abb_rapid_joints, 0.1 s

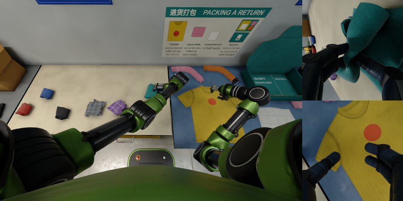R joints 42 4 121 58 -104 97, 484 -408 973, 42 -1 -91, -46 -86 -21, 39, tips 0 -28 145, 12 28 147, -12 27 146. L joints -41 41 43 -16 -91 115, 587 -36 855, 24 81 -54, -15 -52 -84, 1, tips 0 6 141, 12 -12 146, -12 -12 146. Torso joints 628. Base. Head 0 62. Camera 98 -3 1615, 47 0 -88, 0 -100 0
T_ROB_R: MoveAbsJ [41.7,4.2,120.6,57.7,-104.0,96.5], vmax, fine, tool0;
T_ROB_R: g_MoveTo 38.7;
T_ROB_R: Set_thumb [0.0,-28.5,145.5];
T_ROB_R: Set_index [11.5,27.5,146.8];
T_ROB_R: Set_middle [-11.5,27.2,146.4];
T_ROB_L: MoveAbsJ [-40.7,41.0,42.7,-15.6,-90.8,115.1], vmax, fine, tool0;
T_ROB_L: g_MoveTo 1.0;
T_ROB_L: Set_thumb [0.0,6.2,141.2];
T_ROB_L: Set_index [11.5,-11.9,146.2];
T_ROB_L: Set_middle [-11.5,-11.7,146.2];
Set_torso [628.0];
Set_base [0.0,0.0,0.0];
Set_head [0.0,62.1];

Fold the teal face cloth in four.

T_ROB_R: g_MoveTo 38.4;
T_ROB_R: Set_thumb [0.0,-28.7,145.7];
T_ROB_R: Set_index [11.5,27.4,146.9];
T_ROB_R: Set_middle [-11.5,27.2,146.3];
T_ROB_L: MoveAbsJ [-40.7,41.0,42.7,-15.5,-90.8,115.1], vmax, fine, tool0;
T_ROB_L: g_MoveTo 0.0;
T_ROB_L: Set_thumb [0.0,3.2,140.2];
T_ROB_L: Set_index [11.5,-4.9,142.7];
T_ROB_L: Set_middle [-11.5,-4.7,142.6];
Set_base [0.1,-0.1,0.0];
Set_head [0.2,62.1];
